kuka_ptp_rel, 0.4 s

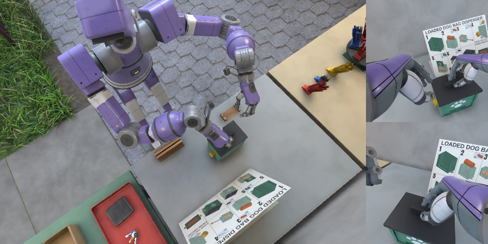R joints 75 3 -57 91 21 -77 74, 553 150 994, 5 45 -89, 100 -3 4, 9, tips 15 34 124, 23 58 125, 6 58 125, -10 43 56. L joints 56 62 -19 115 68 -71 42, 512 248 1071, 6 -39 -92, -100 -1 -6, 20, tips 15 -29 124, 24 -64 125, 6 -64 125, -10 -40 66. Torso joints 465. Base. Camera 759 -144 2037, -34 16 -93, 58 81 -7

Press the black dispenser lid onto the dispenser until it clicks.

R: PTP_REL {A1 -0.23, A2 -0.01, A3 -0.09, A4 -0.24, A5 -0.19, A6 0.36, A7 -0.04}
R: GRIP(0.0)
L: GRIP(20.2)
